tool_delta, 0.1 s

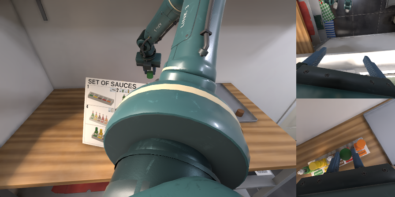R 10 308 657, 8 86 50, 99 1 -17, 33. L -463 144 -164, 0 100 0, -25 0 -97, 110. Base. Head -76 36. Camera 1398, 0 59 81, 100 0 0

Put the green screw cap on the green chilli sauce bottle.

R487445487504500495490 L500500500
